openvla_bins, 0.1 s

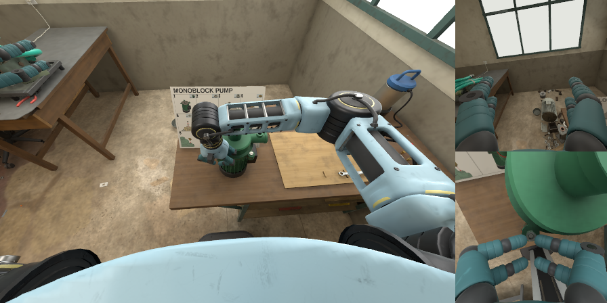R -32 31 546, 8 45 89, 98 12 -15, 9, tips 19 -13 109, 19 12 109, -19 12 109, -19 -12 109. L -456 -192 296, -12 -80 59, 98 -2 18, 112, tips 19 66 131, 19 -66 131, -19 -66 131, -19 66 131. Base. Camera 675, 0 -54 -84

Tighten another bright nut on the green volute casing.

128 128 128 128 128 128 17 128 128 128 128 128 128 128 128 128 128 128 128 128 128 128 128 128 128 255 128 128 128 128 128 128 128 128 128 128 128 128 128 128 128
